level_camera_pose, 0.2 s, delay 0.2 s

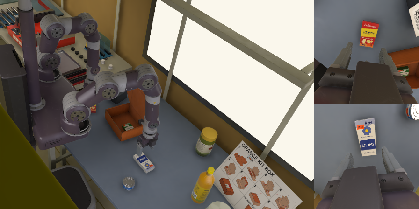R 162 1263 1074, 1 100 1, -76 1 -65, 75. L -169 1261 1429, 1 100 1, 100 -1 9, 71. Base. Camera 1358, 12 65 75, 98 -17 0
R540816519501600501424501435075 L458815607501600501600499509071 B500500500

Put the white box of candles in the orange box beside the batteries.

R541816517501600501423501437075
